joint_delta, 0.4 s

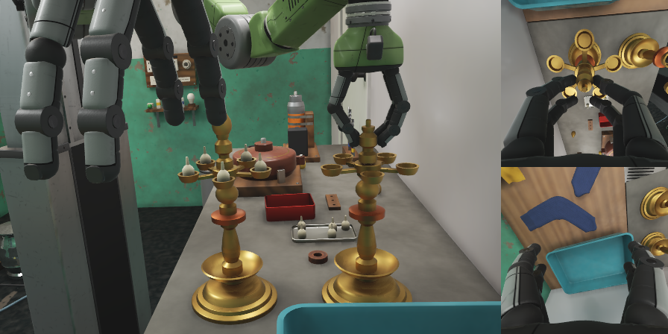R joints 46 -7 94 31 109 161 -27, 385 -513 342, 0 0 -100, 0 100 0, 126, tips 18 -74 147, 18 74 147, -18 74 147, -18 -74 147. L joints -36 28 20 71 105 165 149, 496 -107 253, 0 0 -100, -99 -15 0, 22, tips 19 18 148, 18 -19 147, -18 -18 146, -18 17 147. Torso joints 820. Base. Camera 540 -766 391, -31 91 -27, 95 31 -6

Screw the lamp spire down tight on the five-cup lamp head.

L501501505490509490463499t500500498i500500500m500506500r500492500 B500500500
